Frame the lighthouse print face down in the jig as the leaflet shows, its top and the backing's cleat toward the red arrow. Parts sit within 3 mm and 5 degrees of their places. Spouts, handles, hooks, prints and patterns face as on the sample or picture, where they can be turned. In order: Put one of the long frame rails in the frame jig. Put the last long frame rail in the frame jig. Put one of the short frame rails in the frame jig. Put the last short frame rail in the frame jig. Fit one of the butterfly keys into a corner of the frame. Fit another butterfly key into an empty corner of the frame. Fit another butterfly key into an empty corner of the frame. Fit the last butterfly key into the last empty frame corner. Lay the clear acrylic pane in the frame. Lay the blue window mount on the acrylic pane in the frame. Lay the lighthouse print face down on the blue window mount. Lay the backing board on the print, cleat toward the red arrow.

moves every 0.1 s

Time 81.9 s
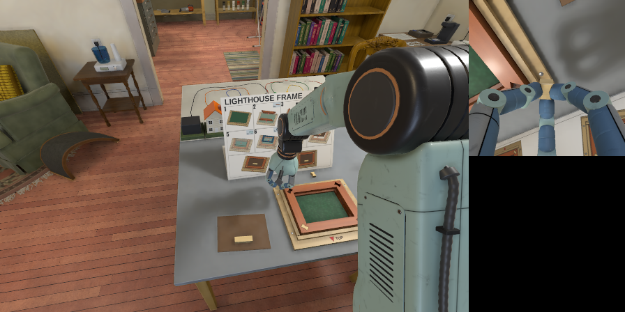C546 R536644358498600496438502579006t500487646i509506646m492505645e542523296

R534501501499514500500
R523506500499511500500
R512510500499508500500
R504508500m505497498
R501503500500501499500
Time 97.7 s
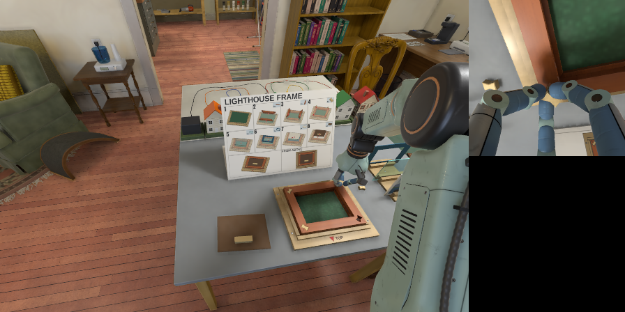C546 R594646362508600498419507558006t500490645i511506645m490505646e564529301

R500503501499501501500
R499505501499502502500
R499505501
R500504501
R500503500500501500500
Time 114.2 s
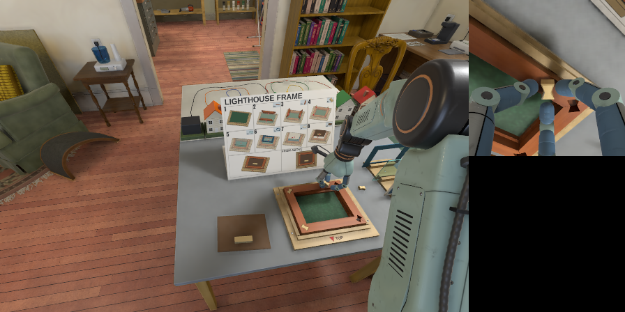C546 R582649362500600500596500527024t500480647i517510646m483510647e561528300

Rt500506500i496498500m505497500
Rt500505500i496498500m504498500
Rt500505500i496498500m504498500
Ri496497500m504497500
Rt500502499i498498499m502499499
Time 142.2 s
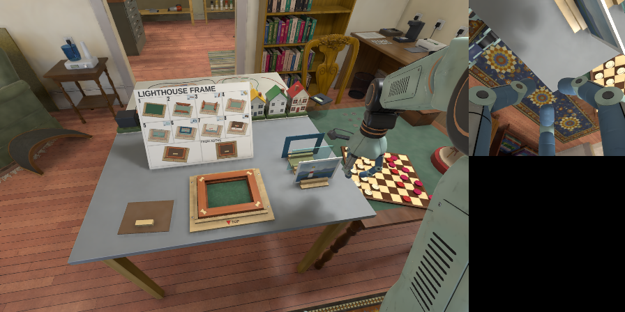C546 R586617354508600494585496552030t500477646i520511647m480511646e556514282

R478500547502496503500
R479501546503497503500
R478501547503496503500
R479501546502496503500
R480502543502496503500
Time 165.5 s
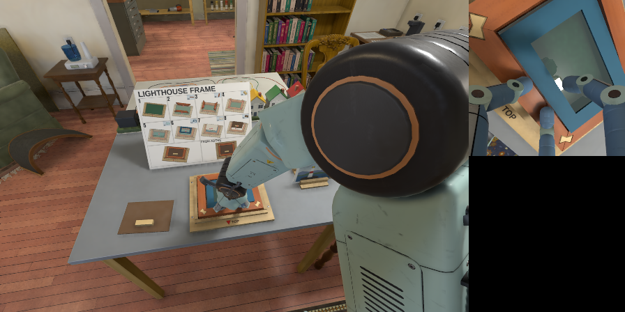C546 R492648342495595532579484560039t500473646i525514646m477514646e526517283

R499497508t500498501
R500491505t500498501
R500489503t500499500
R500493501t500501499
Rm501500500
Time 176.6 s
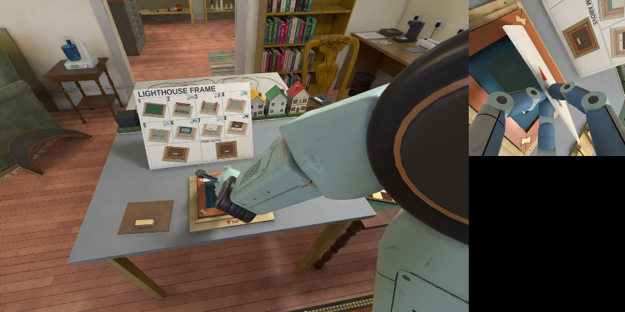C546 R491627349488570571580464548000t500493646i509506647m494503646e531510270

R502503503500499503500
R504507504499498506500
R504511502499498505500
R502512501
R500508501
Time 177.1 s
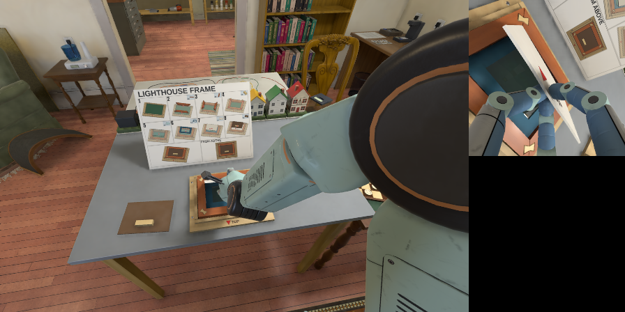C546 R492631350483569570581470550000t500493646i509506647m494503646e530511274

R501503502
R502501503500500499500
R501501503
R497503502501500496500
R494504501501500493500t500507496i489493494m509495494
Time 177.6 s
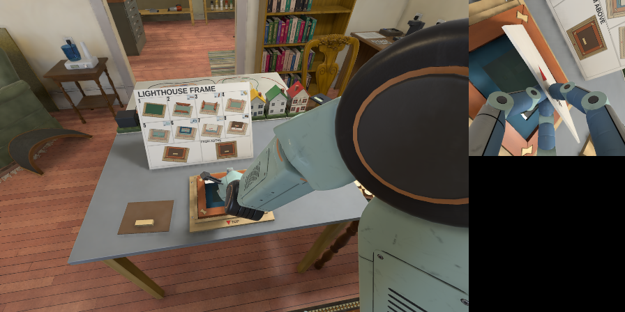C546 R492632351485569570580467550000t500493646i509506647m494503646e529513275

R495503500t500503499i496498498m503498498
R497502499500500498500t500499500i501501500m499501500
R500501498t500497500i503502500m497502500
Rt500495500i504502500m496503500
R500499497500501501500t500486499i514508499m486508500
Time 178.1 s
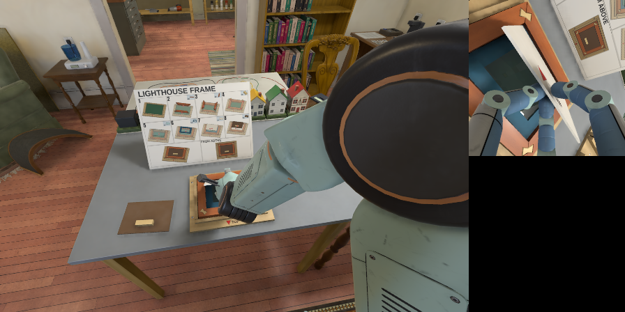C546 R491633351488570571578463550008t500489646i512508647m490505646e527513276

R500499495500502501500t500482500i514507499m485509500
R501501493500502501500i510505500m487508501
R501505492
R502510491499501500500
R502515490498500500500m499501500
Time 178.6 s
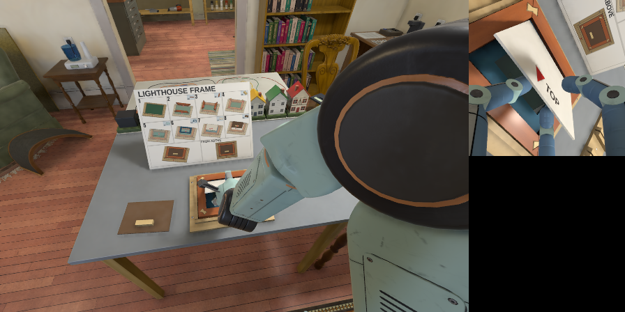C546 R491636346489570570580464548039t500472646i524514647m476514647e526513276

R501518490495500500500
R501520491491500499500
R502520494488500498500
R502518497486500497500
R501512499484500497500
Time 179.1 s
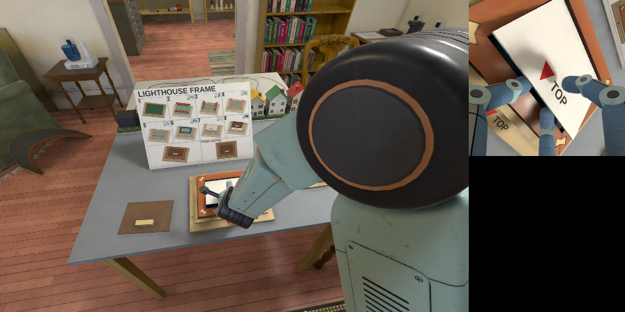C546 R492647342492583555579472554040t500472646i524514647m476514647e524516280

R500506499484500497500
R500503499486500498500
R500502497489500499500t500499501
R500502497490500499500t500498501
R501502498491500498500
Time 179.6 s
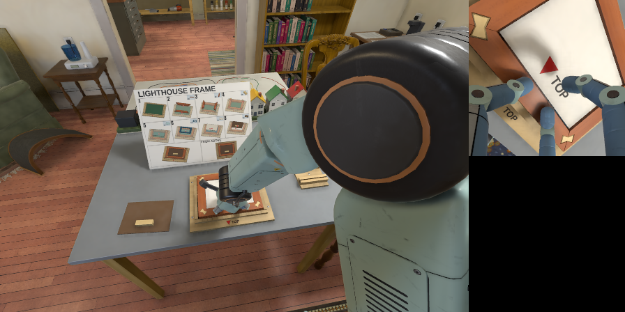C546 R492648341494593535579482559038t500474646i524514647m477514646e525516281

R500502499493500498500t500497501
R499502504496500499500m498499501
R499502508t500496502
R499500509
R500498508
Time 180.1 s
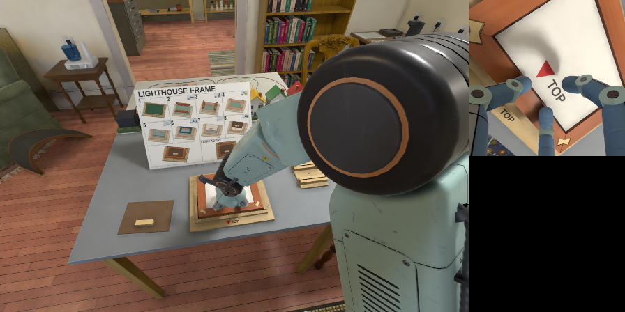C546 R491647344495595530578485560040t500471647i524514647m475513647e525517283

R500493506
R500490503
R500492501t500501499m501501500
Rt500502499
hold
hold
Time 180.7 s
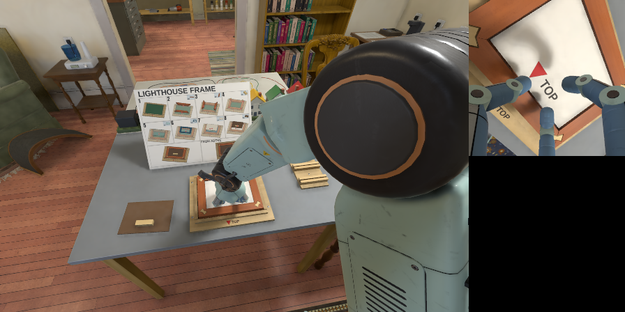C546 R491644345495595530578485560040t500472647i524514647m476514647e526517282

R497494499501500500500
R491488499502500500500t500495500i505503500m496502500
R478490499503500501500t500483500i515508500m485508500
R464494499505501501500t500481500i517510500m483509500
R456498498506502501500
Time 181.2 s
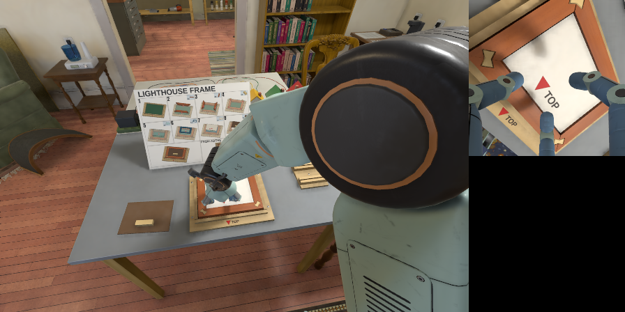C546 R482641345495594535579482559065t500458647i535520647m465520647e523516280

R452500497506501501500m493504499
R451500497507501501500
R452500496507502501500
R452500494507502501500
R451501491508501501500
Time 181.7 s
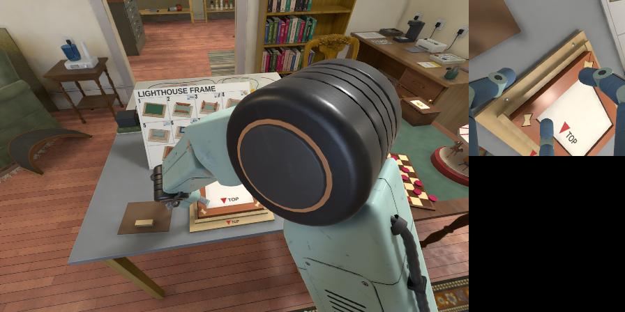C546 R456640343495588547581476554080t500452647i541524647m458524647e509522280

R452501488508501501500
R452500485508501502500
R454500483508501502500
R455501481508502501500
R459503481508502501500
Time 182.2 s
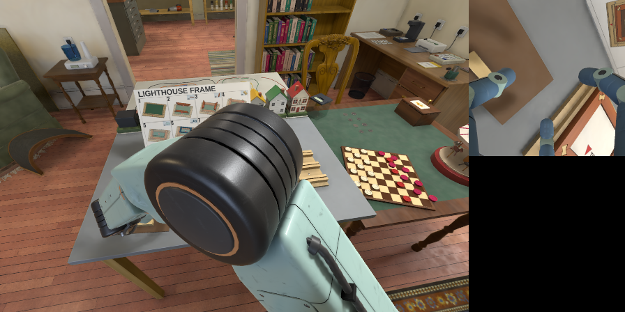C546 R431640335496580559583470547080t500452647i541524647m458524647e493530276

R463506482507501501500
R476512488506501501500
R488515494504500501500
R496511498502500501500
hold
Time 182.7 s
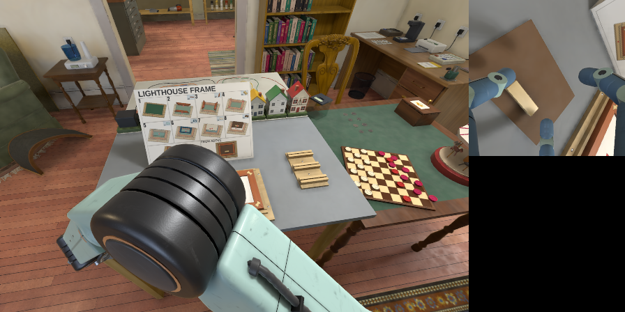C546 R420646330496575567584467543080t500452647i541524647m458524647e483538272

hold
hold
hold
R501508501
R502515502
R502516502
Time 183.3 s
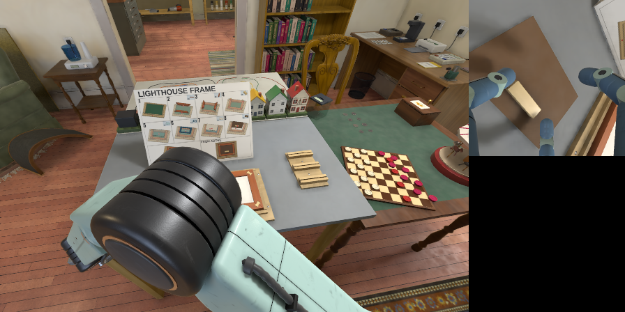C546 R420649330495574567584467543080t500452647i541524647m458524647e482540273

R501513501t500501500i499499500m501500500
R500509499t500505499i494496499m506497499
R500506499t500501500i500499500m501500500
Rt500504499i495497499m505497499
Rt500504500i495497500m505497500
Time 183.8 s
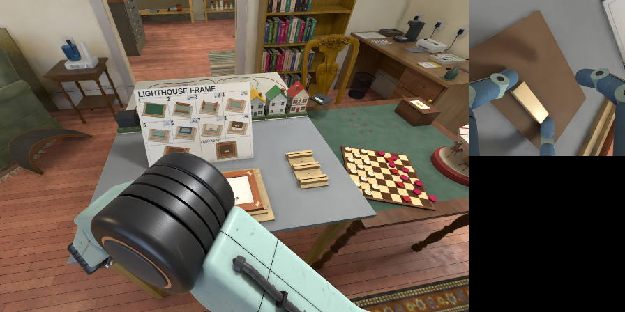C546 R420653330495574567584467543073t500456646i539522647m462523646e480542274

Rt500502500i496498500m503497500
Rt500504500i495497500m504497500
Rt500509499i490495498m510494498
Rt500514497i484491495m516490496
R500501501t500513497i486492495m516490495
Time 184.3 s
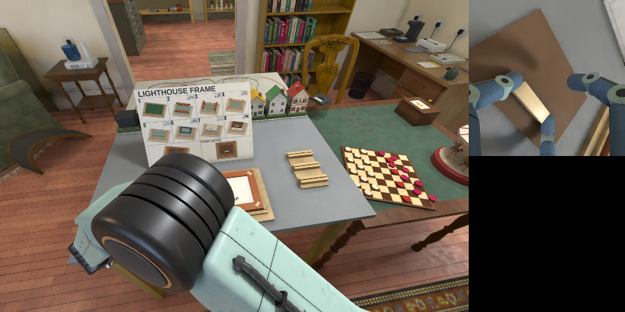C546 R420653330495575566584467543056t500462646i527516645m467521646e480542274

Rt500515496i488493496m518486494
Rt500515497m517484494
Rm517483494
Ri498499500m516482494
hold
R500499500
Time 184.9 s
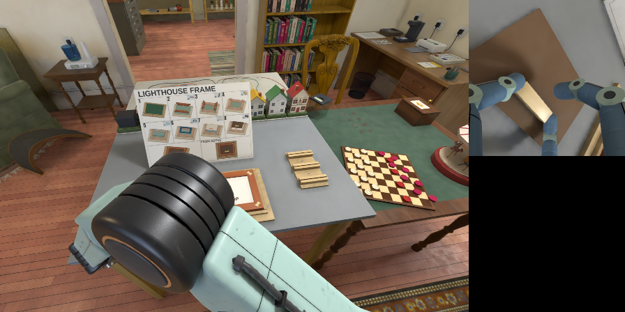C546 R420653330495575566584467543045t500464646i515509641m469523646e480542274

R500491500
R501482500
R506472501501499500500t500515496m514481494
R514468503
R529474506501499500500
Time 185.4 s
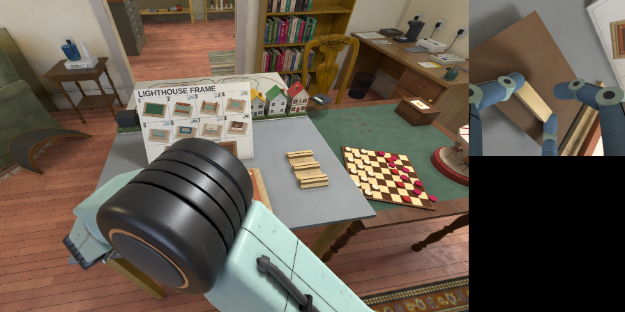C546 R423643331494574567584467543045t500463646i515509641m470523646e486535273

R542485509501499500500m513480494
R547494510501499501500
R549498510501499501500
R550500510501499500500
R551500510501499500500
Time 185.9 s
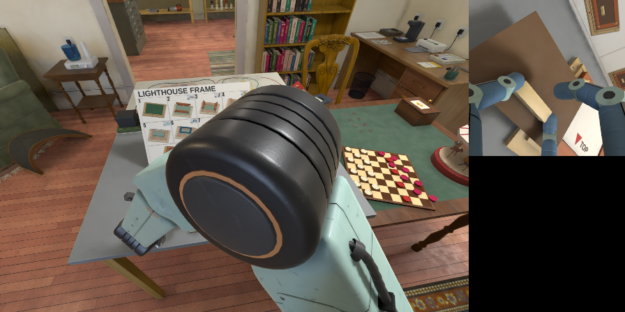C546 R448639336491573568583467545045t500463646i515509641m470522646e502523275

R550500510501499500500m513479493
R548500510501500500500
R546500510501500500500
R542500508501499500500
R533500506
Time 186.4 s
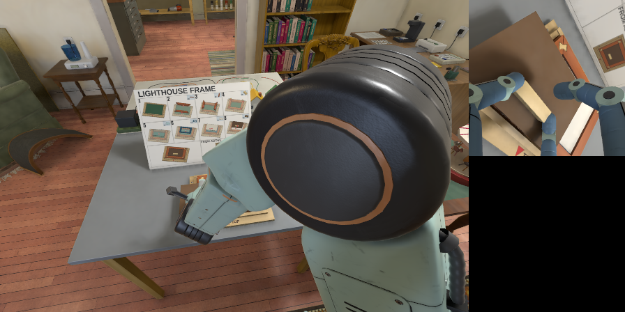C546 R473639341489571569583467546045t500463647i515509641m469521646e515517276

R524499505501500500500
R512500503
hold
hold
hold
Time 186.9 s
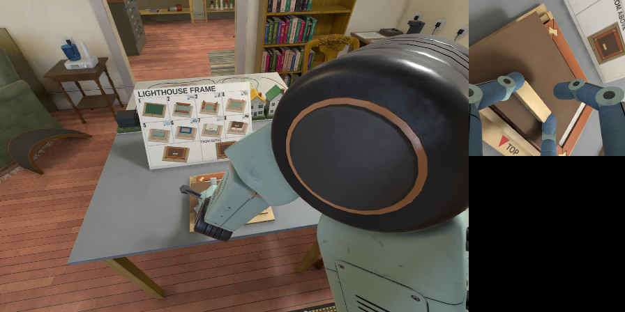C546 R479638343489571570582467546045t500463647i515509641m469521646e519516277

R508502505500500501500
R516504510499500502500
R519506513499500502500
R519505513499499502500m513479493
R519506512499499502500
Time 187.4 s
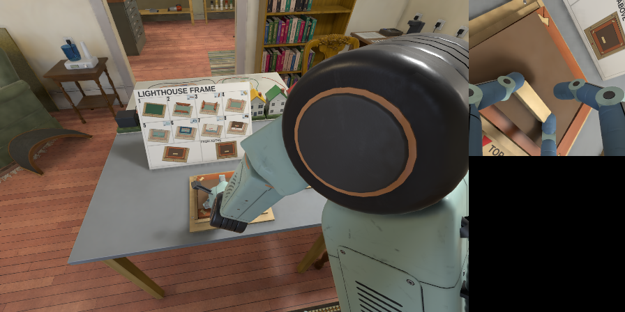C546 R486641348487571569583470547045t500463647i515509641m469521646e522517280

R517506511499500502500
R510507507
R504508503500500501500
R502506502
R502502503501500500500
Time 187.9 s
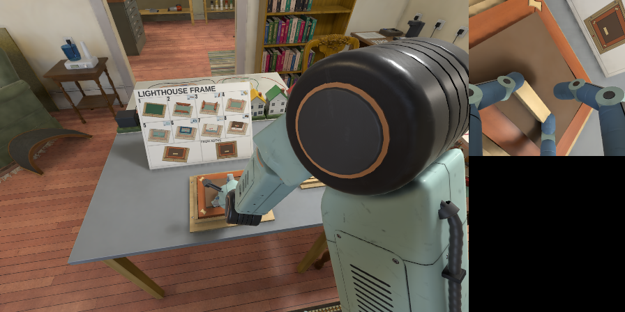C546 R491644351485572568584473548045t500462647i515509641m468521646e523519284

R501504501503500498500
R499507499505500496500
R499506499504500497500
Rm512479493
hold
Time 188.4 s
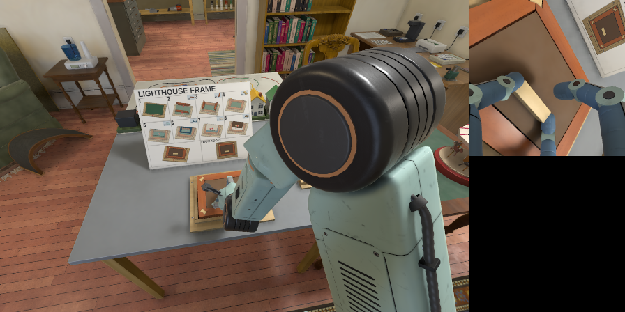C546 R491646351487568572582467546045t500462647i515509641m469520646e520521286

hold
R500501500t500513497m512488496
R500502500t500504499m503494499
R500501500t500499500i501501500m499500500
R500500500t500496500i503502500m497501500
R500500500t500495500i505503501m495501500
R500498500t500494500i515508504m494501500
R500491500i516509504m494500500
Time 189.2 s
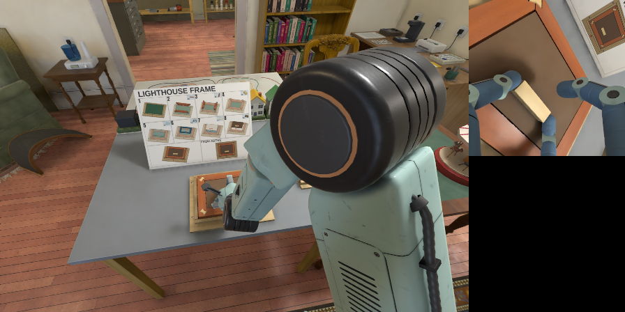C546 R491646351487569572583467546055t500458647i520512642m465523646e520521286

R500481499t500498500i514508504m495500500
R502469496t500502500i509505502m501498500
R505462491t500503500
R510466481
R514473472
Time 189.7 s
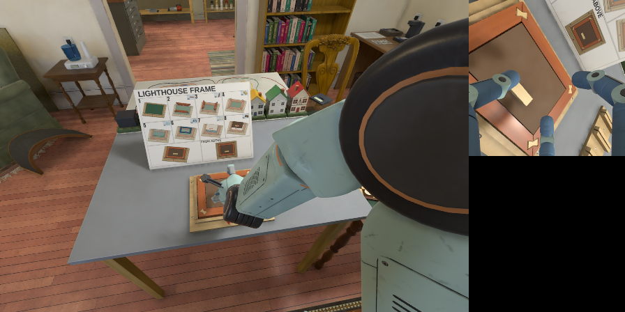C546 R494630347487568572583467546067t500458647i535520646m463521646e530511272

R514482473
R511489480
R506495490
R501499497
hold
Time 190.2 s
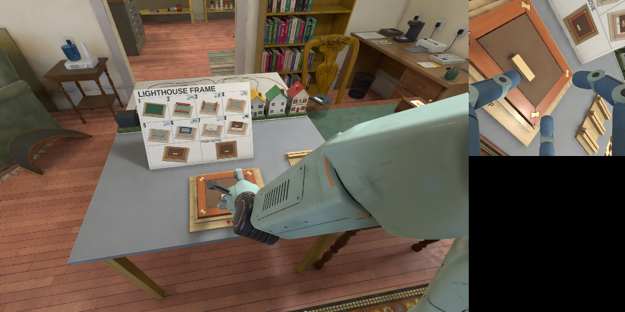C546 R498625338487568572583467546067t500458647i535520646m464521646e537506262

hold
hold
hold
hold
hold
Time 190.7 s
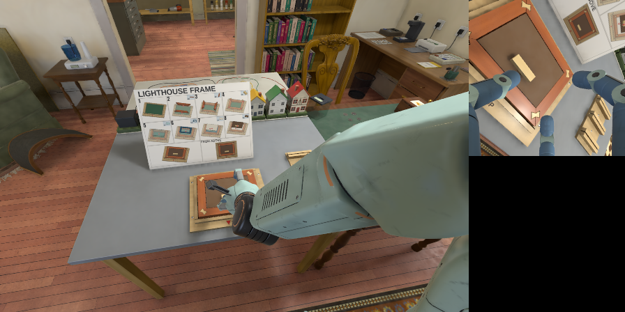C546 R498625338487568572583467546067t500458647i535520646m464521646e537506262

hold
hold
hold
hold
hold
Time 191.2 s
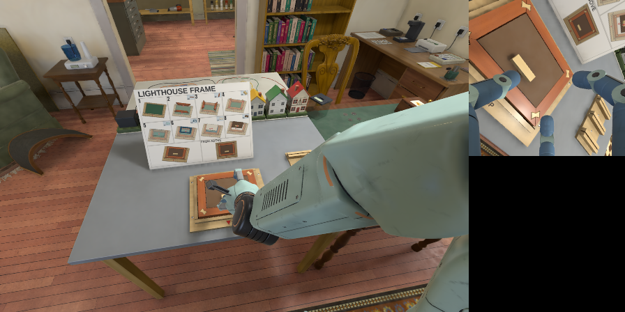C546 R498625338487568572583467546067t500458647i535520646m464521646e537506262

done
